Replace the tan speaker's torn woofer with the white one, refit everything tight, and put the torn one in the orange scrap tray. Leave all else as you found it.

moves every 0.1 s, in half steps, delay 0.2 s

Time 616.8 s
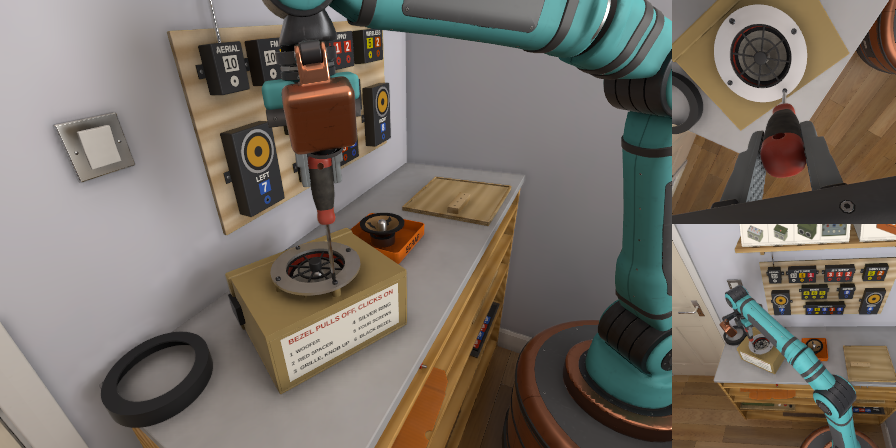C527 R491544363500600500597500523030

R504508501500498500500
R504506501500566500500
R504504501500614500500
R504504501500638500500
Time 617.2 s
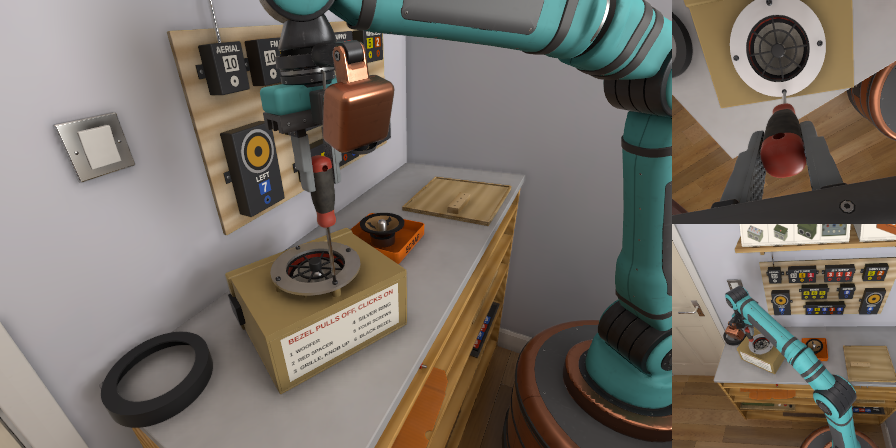C527 R491545363500600500585500553030

R504504501500648500500
R506504502500650500500
R506504500502652501500
R504504500502652501500
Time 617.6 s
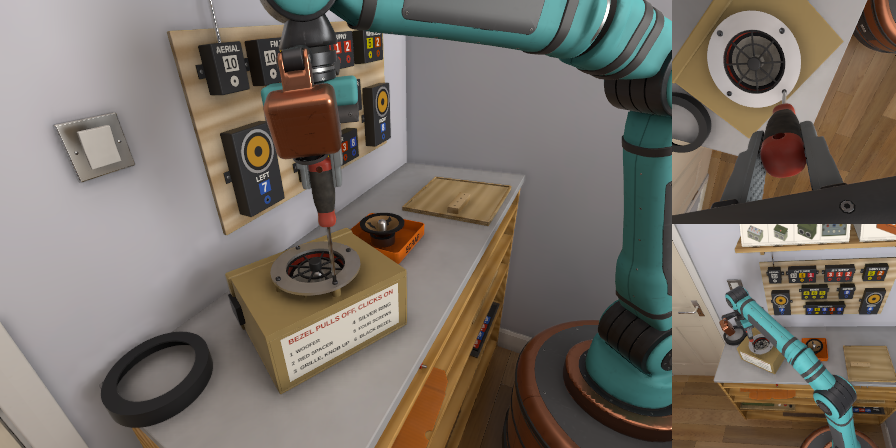C527 R491545363500600500599500484030

R504504500503654499500
R504504500500654500500
R504504500500654500500
R503504499502652501500
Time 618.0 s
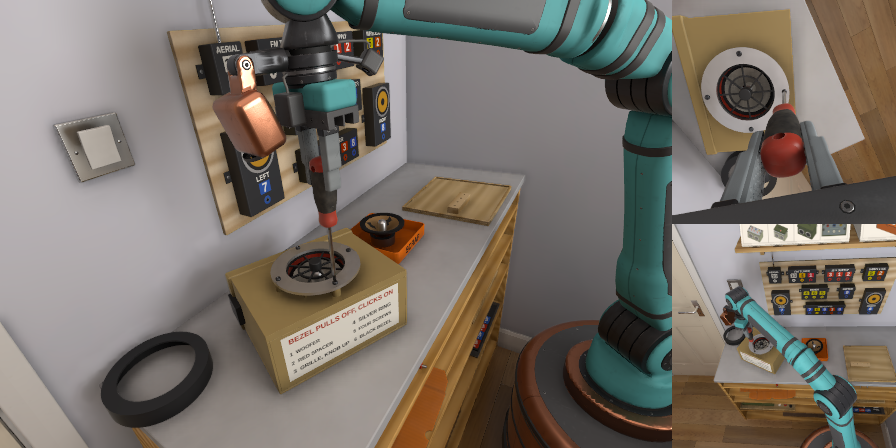C527 R491545363500600500546499411030

R503504497503652499500
R501504498503652499500
R503504499502652501500
R501504498500654500500
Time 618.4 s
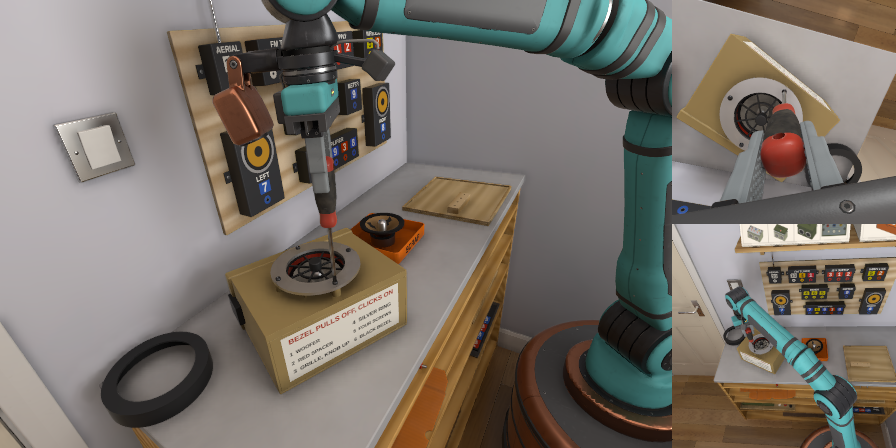C527 R492545363500600500476500403030

R501504498501654498500
R500504500501654498500
R500504500501652498500
R500504500501652498500
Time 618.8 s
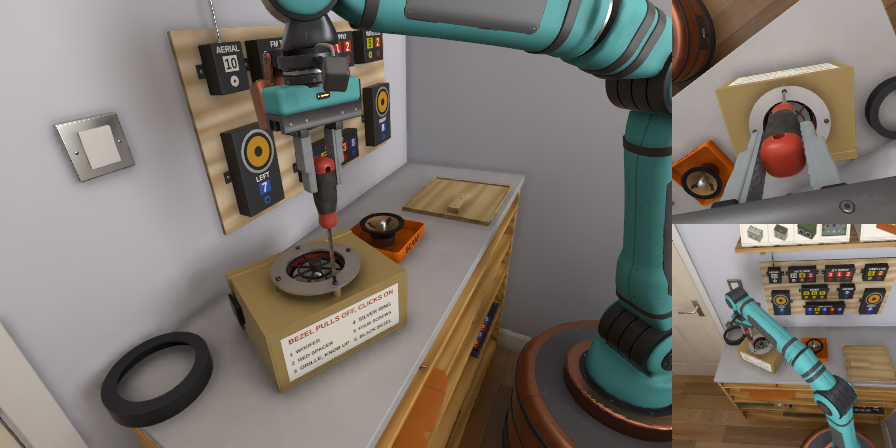C527 R491545362500600499408500462030

R500504500501652498500
R499504502501652498500
R499504502501652498500
R501504503500624500500
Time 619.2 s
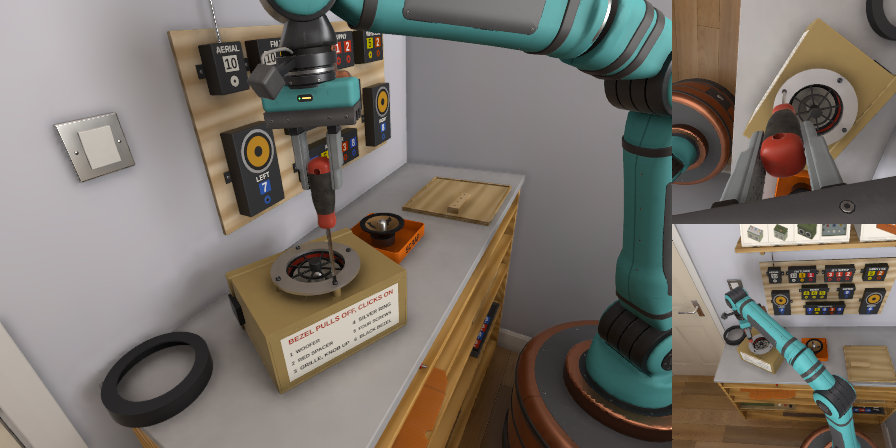C527 R491545362500600500405500532030

R502504501500580500500
R502504501500540500500
hold
hold
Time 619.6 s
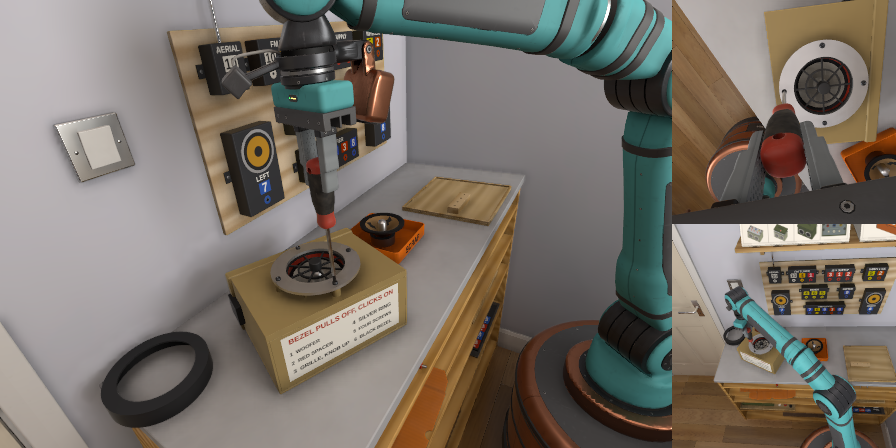C527 R491545362500600500441500581030

hold
R504502501
R504496501
R504490501500494500500
R504488500500456500500
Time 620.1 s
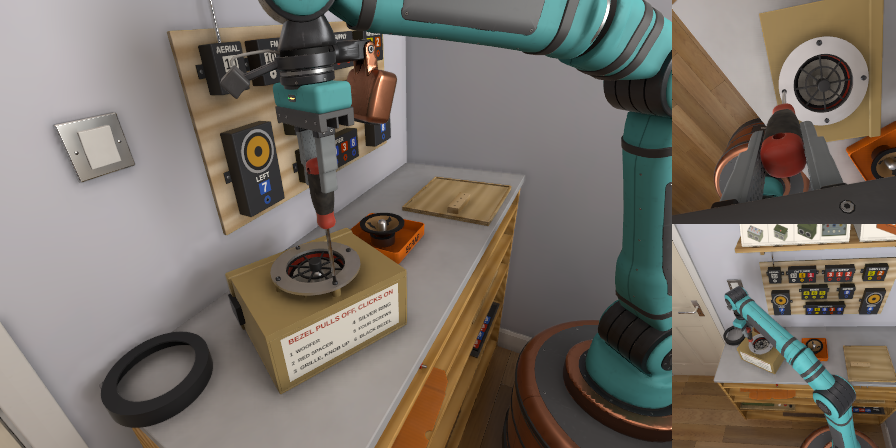C527 R491545362500600500445500583030

R504488500500414500500
R504490500500380500500
R504494500500364500500
R506496500499356502500
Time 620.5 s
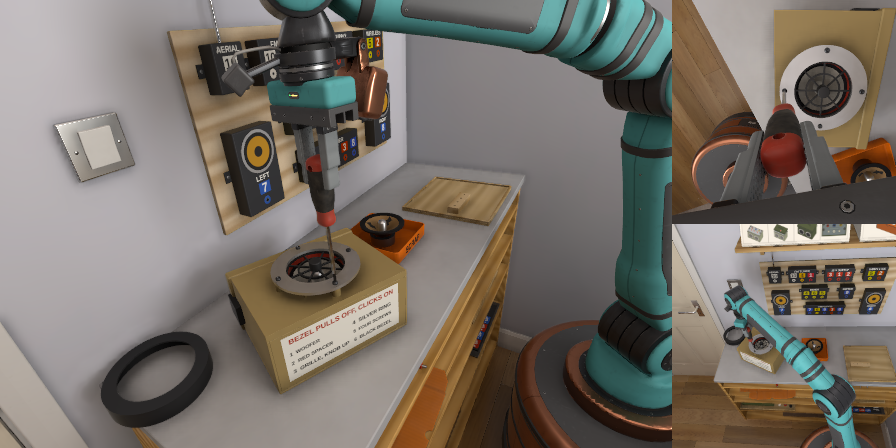C527 R491544362500600500424500565030

R508496501499354502500
R507496503499354502500
R506496502500354500500
R505498504500356500500
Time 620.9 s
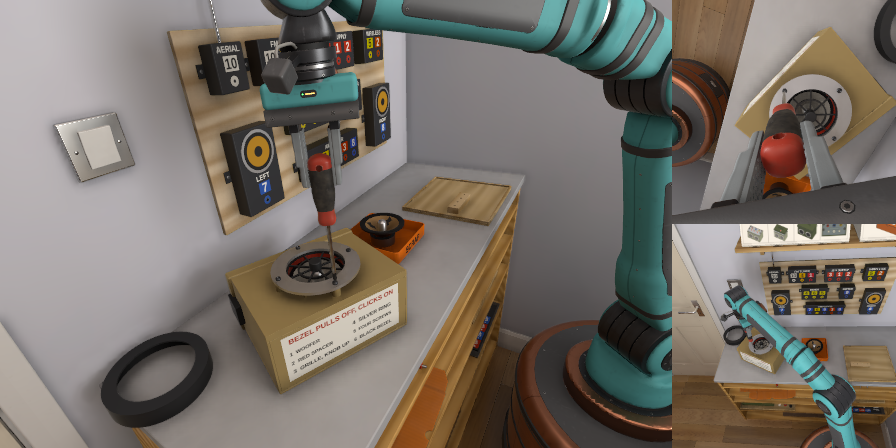C527 R491544362500600500401500483030

R506498502500356500500
R505498504499354502500
R505496504499354502500
R503496503499354502500
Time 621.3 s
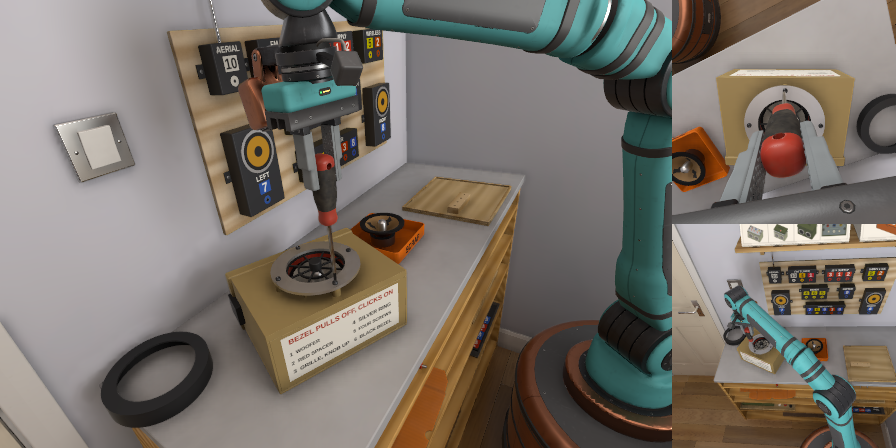C527 R491544362501600500435501424030

R503496503500354500500
R501498503500354500500
R501498503500362500500
R501504503498400499500
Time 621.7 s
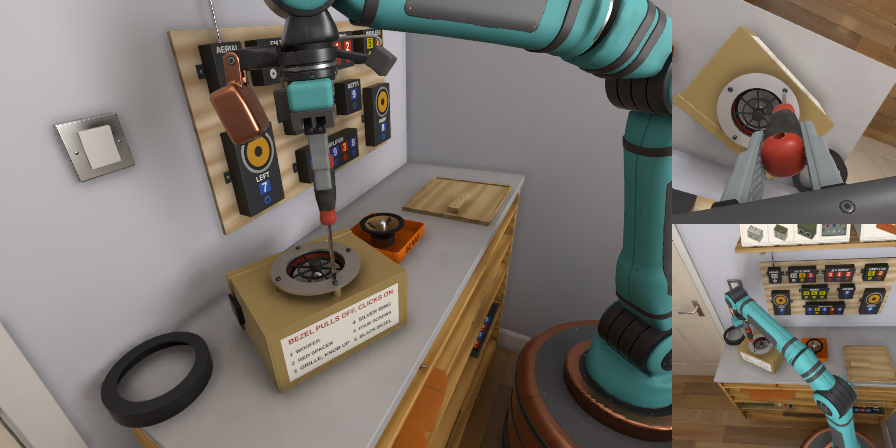C527 R492544363500600500510500401030

R503508503498450499500
R504508501498520499500
R504504501500578500500
R504502500500618500500
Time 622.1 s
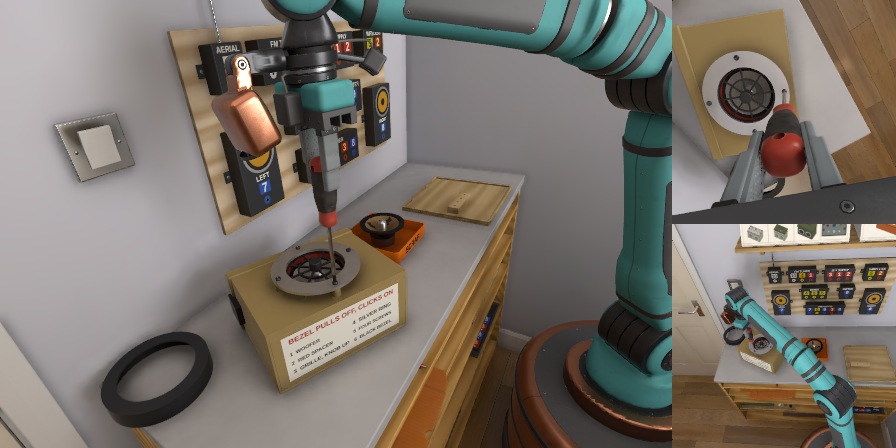C527 R491545363500600500557500418030

R503502499500638500500
R503502499501644498500
R503502497503646499500
R503502497503648499500
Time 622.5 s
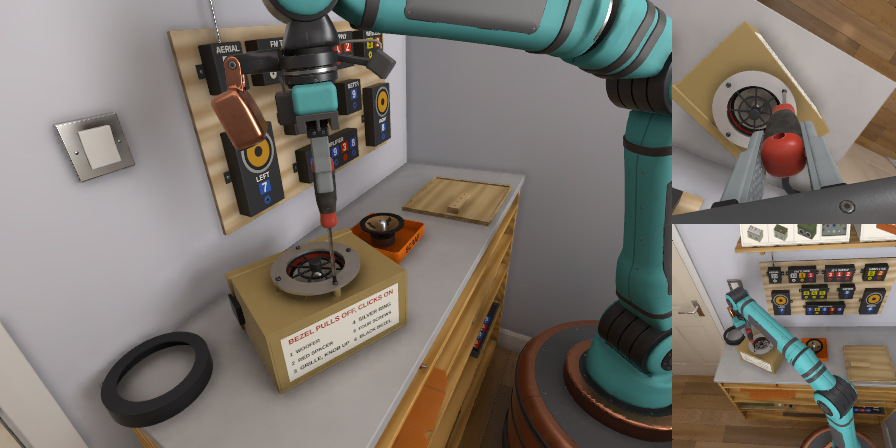C527 R492545363500600499500499400030

R503502499503648499500
R501502498500648500500
R500502500501648498500
R500502500501648498500
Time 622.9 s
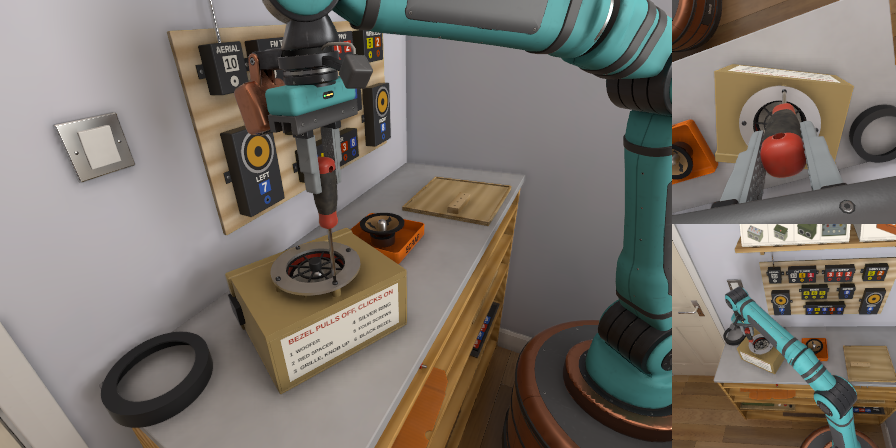C527 R491545362500600499422500438030

R500502500501648498500
R500502500500648500500
R500502500500648500500
R499502502500648500500
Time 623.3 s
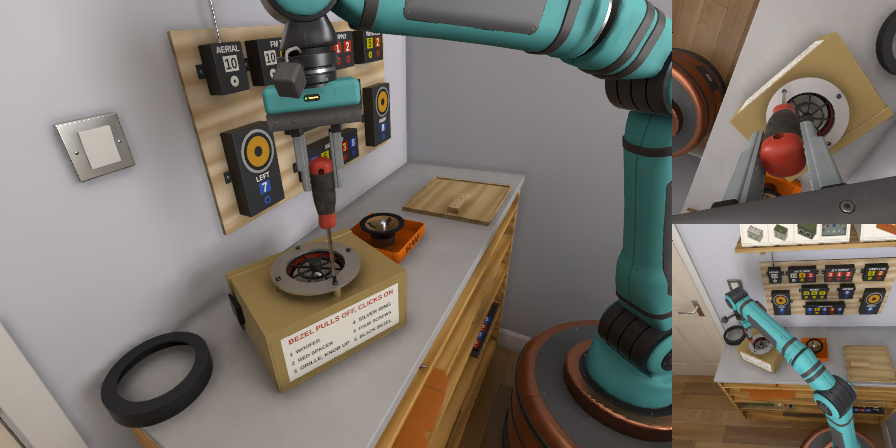C527 R491545362500600499400500503030

R499502502501640498500
R501502503500602500500
R502502501500560500500
hold
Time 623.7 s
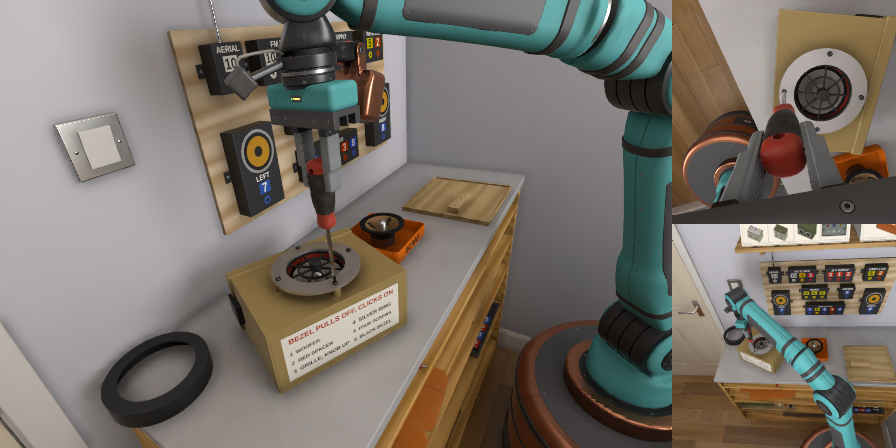C527 R491545362500600500431500572030

R502502501
hold
hold
R502496501
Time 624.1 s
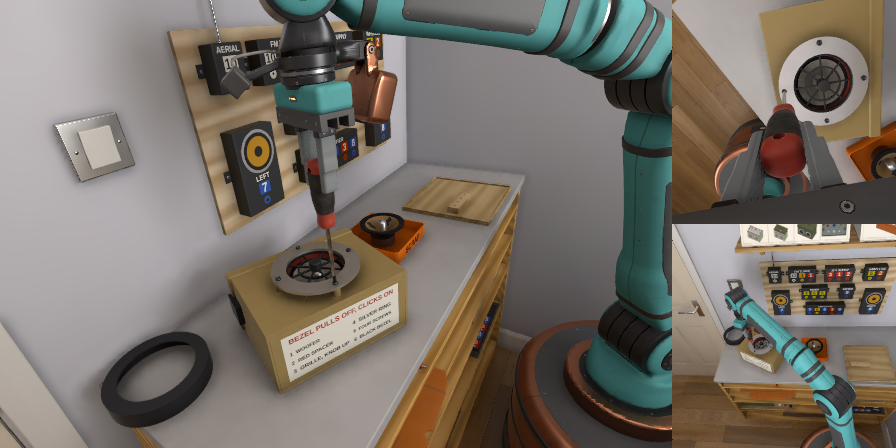C527 R491545362500600500445500583030

R502490501500494500500
R504488501500456500500
R504488500500412500500
R506490500500378500500
R506494500500364500500
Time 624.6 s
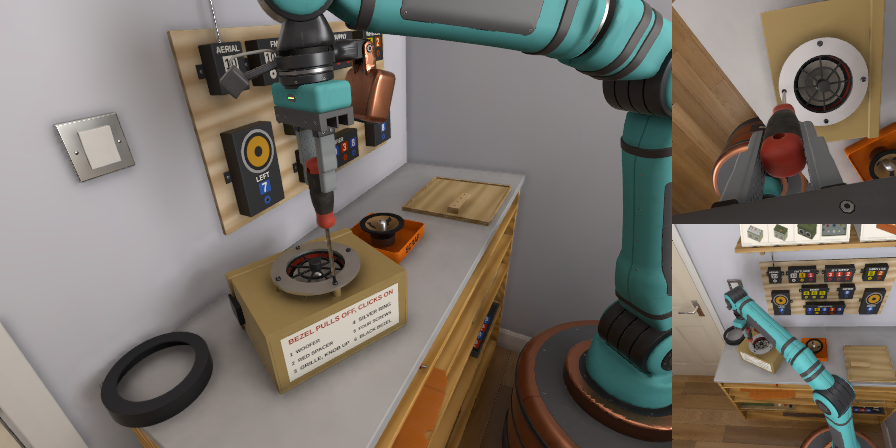C527 R490545362500600500440500580030

R506496500499358502500
R506496500499356502500
R506496502499354502500
R506498502500354500500
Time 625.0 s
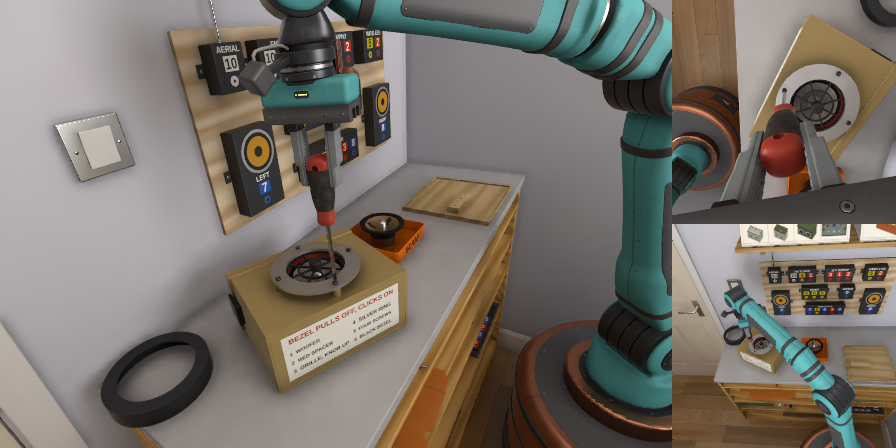C527 R491544362500600500401500513030

R506498502500354500500
R506498502500354500500
R505496504499354502500
R505496504499354502500
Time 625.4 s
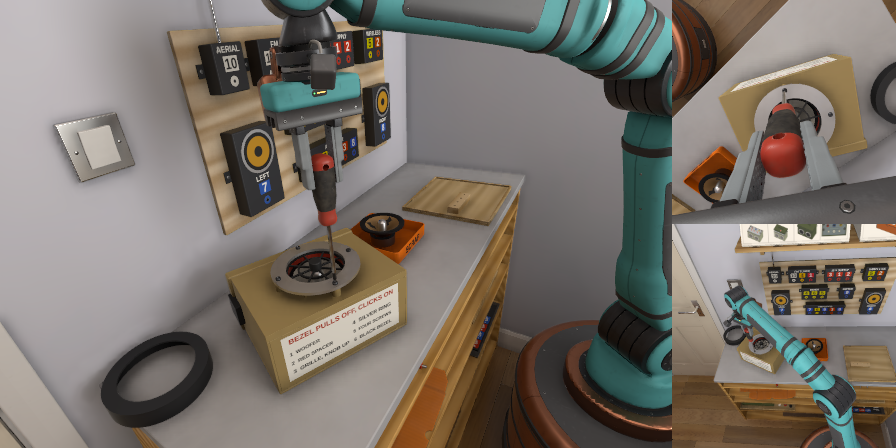C527 R491544362501600500416500446030

R503496503499356502500
R503498503500356500500
R500498504500354500500
R500498504500362500500
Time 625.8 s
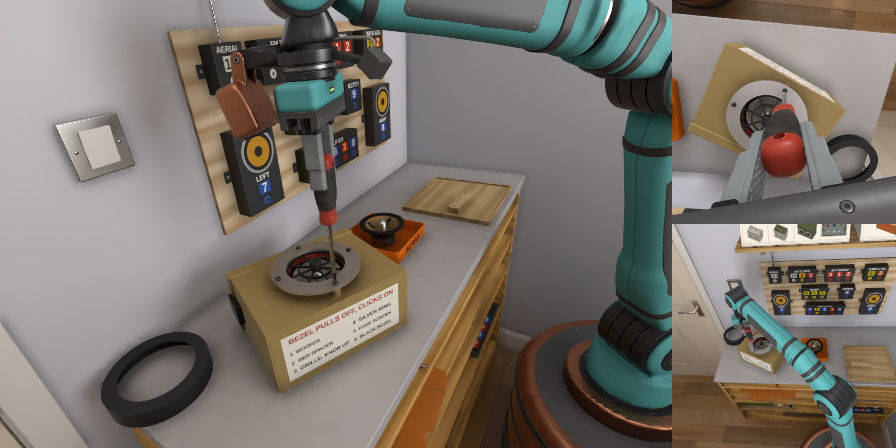C527 R492544363500600500490500400030

R503504503498398499500
R504510501498448499500
R504510501500518500500
R504506501500576500500
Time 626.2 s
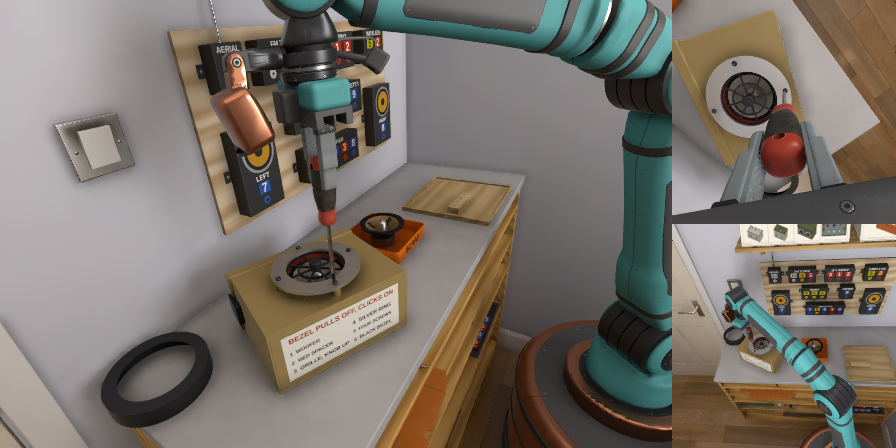C527 R491544363500600500552500414030

R503504499500616500500
R503504499501632498500
R503504499503640499500
R503504499503642499500
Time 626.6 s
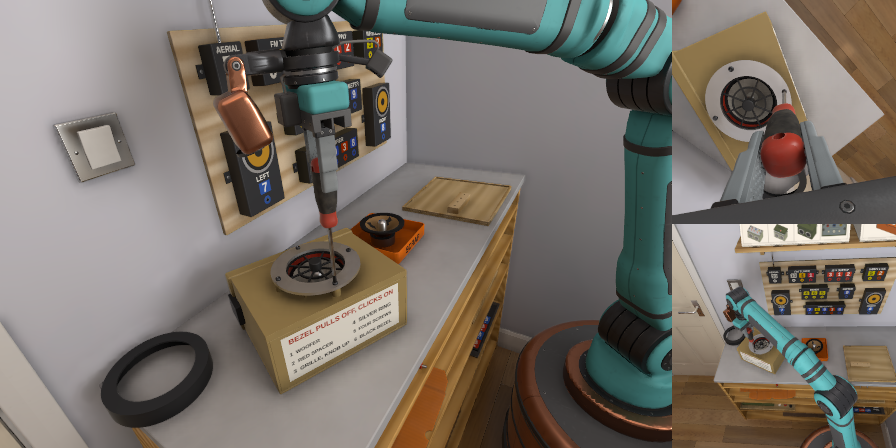C527 R492545363500600499521499402030

R503504499502642501500
R501504498501642498500
R501504498501644498500
R501504498501638498500
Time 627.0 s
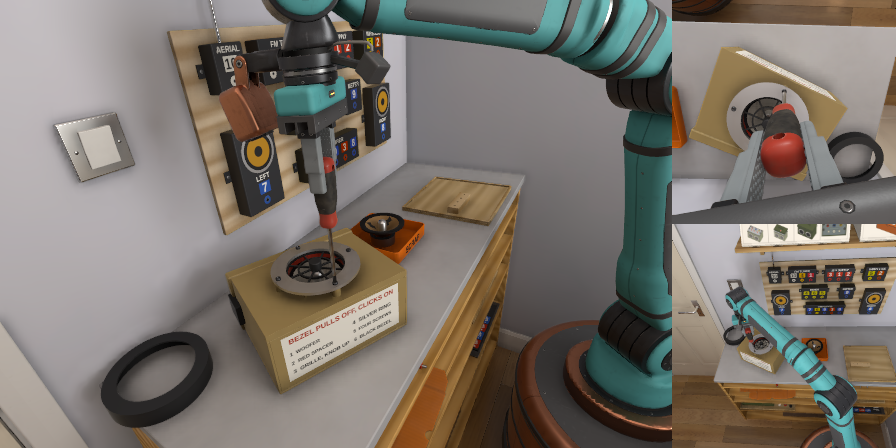C527 R492545362500600499448499414030

R503504499501602498500
R502504501500560500500
hold
hold
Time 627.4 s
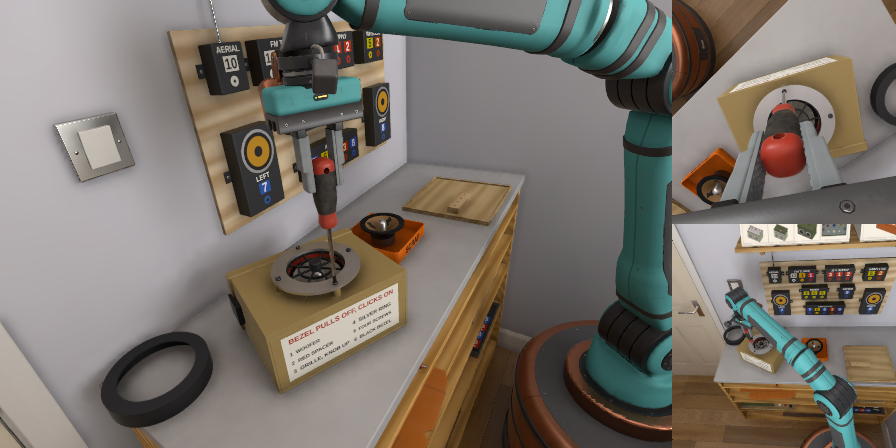C527 R491545362500600499409500460030

hold
hold
R502502501500500500500
R502500501500494500500
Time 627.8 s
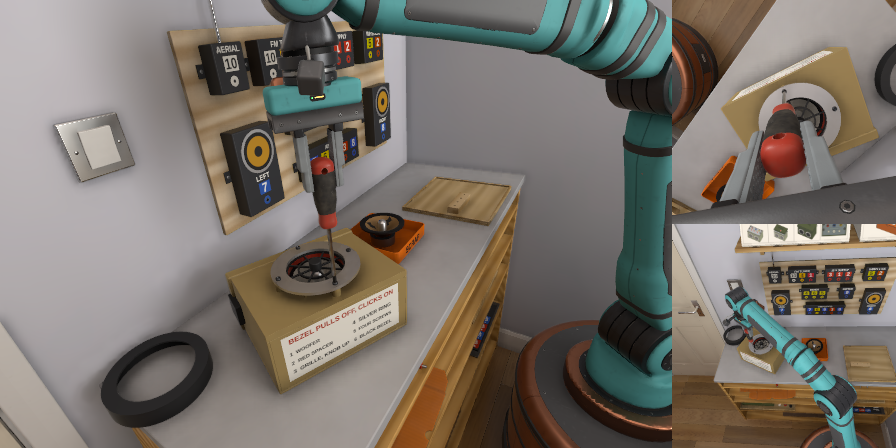C527 R491545362500600499405500469030

R503500499500488500500
R503498499500484500500
hold
R504498501500494500500
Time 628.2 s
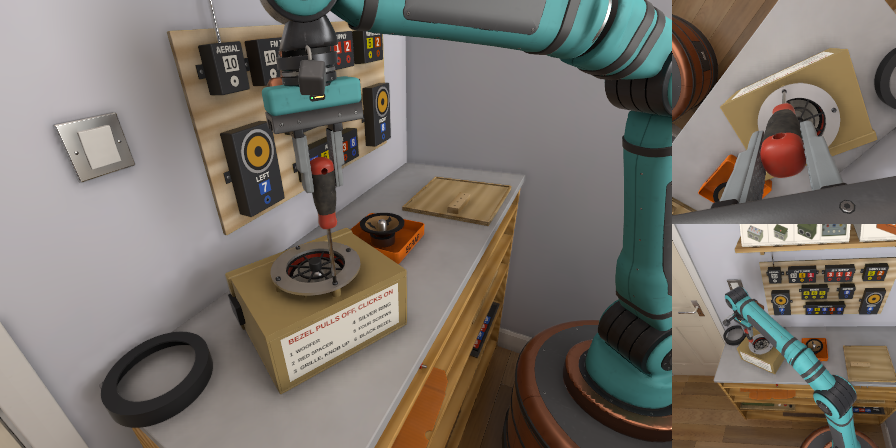C527 R491545362500600499406500465030

hold
hold
hold
R504484501
